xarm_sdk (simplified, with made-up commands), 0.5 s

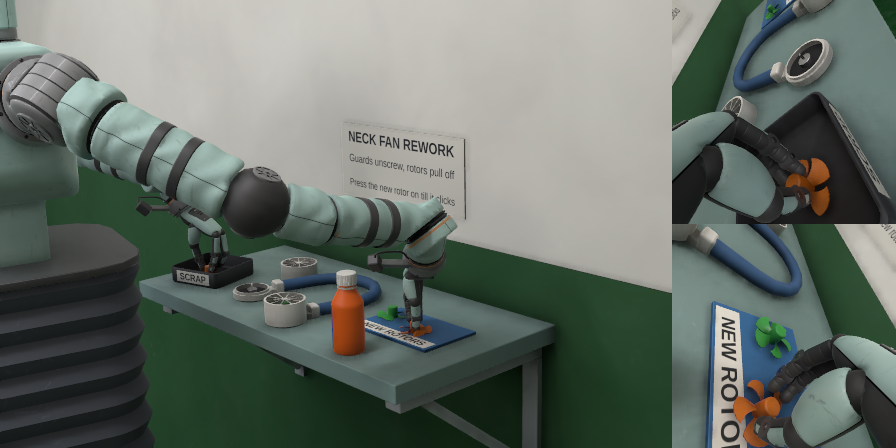R 537 -299 28, 0 0 -100, 46 89 0, 22, tips 13 22 104, 20 57 105, 5 57 105. L 369 191 27, 0 1 -100, -69 72 1, 8, tips 13 -27 105, 20 -47 106, 5 -48 106. Base. Camera -268 -1663 585, 43 87 -24, 89 -45 -4
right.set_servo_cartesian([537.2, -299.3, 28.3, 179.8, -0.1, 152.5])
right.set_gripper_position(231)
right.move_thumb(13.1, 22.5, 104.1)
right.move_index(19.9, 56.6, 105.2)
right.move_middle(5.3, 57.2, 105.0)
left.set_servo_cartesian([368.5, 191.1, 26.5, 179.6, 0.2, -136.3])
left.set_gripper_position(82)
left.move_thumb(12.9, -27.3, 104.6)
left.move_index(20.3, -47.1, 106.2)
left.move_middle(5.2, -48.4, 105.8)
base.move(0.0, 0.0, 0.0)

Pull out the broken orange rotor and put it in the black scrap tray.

right.set_servo_cartesian([537.2, -299.2, 28.3, 179.8, -0.1, 152.6])
right.set_gripper_position(0)
right.move_thumb(12.7, 30.8, 104.6)
right.move_index(20.0, 46.8, 105.4)
right.move_middle(5.3, 46.9, 105.5)
left.set_servo_cartesian([368.6, 191.0, 26.6, 179.6, 0.2, -136.3])
left.set_gripper_position(177)
left.move_thumb(12.6, -22.1, 104.8)
left.move_index(19.6, -53.4, 106.4)
left.move_middle(5.2, -54.5, 105.8)
base.move(0.1, 0.0, 0.0)
